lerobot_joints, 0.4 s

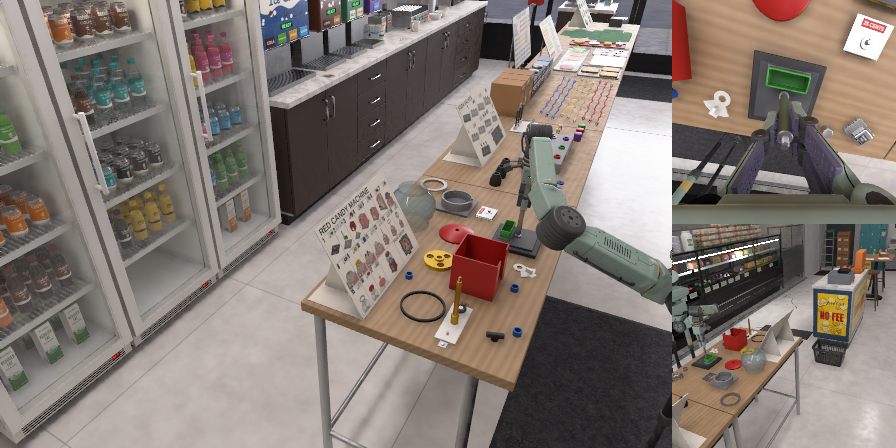R joints -17 112 73 82 70 108 -83, 689 -250 157, 1 0 -100, 19 -98 0, 14. Torso joints 567. Base. Camera 503 1302 998, 43 -73 -53, -87 -49 -3
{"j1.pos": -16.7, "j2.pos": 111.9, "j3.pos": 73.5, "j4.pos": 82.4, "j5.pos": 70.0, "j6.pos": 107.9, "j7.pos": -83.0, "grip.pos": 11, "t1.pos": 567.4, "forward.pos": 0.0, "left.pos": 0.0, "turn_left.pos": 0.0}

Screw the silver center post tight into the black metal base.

{"j1.pos": -16.0, "j2.pos": 110.0, "j3.pos": 71.4, "j4.pos": 82.2, "j5.pos": 72.0, "j6.pos": 110.0, "j7.pos": -32.9, "grip.pos": 6, "t1.pos": 566.7, "forward.pos": 0.1, "left.pos": 0.1, "turn_left.pos": 0.0}
